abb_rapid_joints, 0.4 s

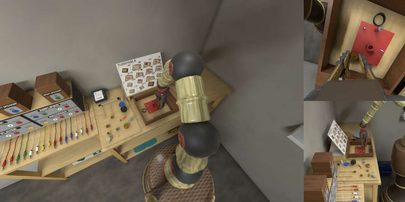R joints 16 14 37 95 0 33 -130, 530 -140 66, 0 0 -100, 92 40 0, 31. Torso joints 277. Base. Camera 46 160 899, 54 -24 -80, -41 -91 0
MoveAbsJ [15.9,14.4,37.3,95.5,0.2,32.9,-129.8], vmax, fine, tool0;
g_MoveTo 31.1;
Set_torso [276.6];
Set_base [0.0,0.0,0.0];

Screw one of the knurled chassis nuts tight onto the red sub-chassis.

MoveAbsJ [15.9,14.4,37.3,95.5,0.3,32.9,-129.7], vmax, fine, tool0;
g_MoveTo 21.7;
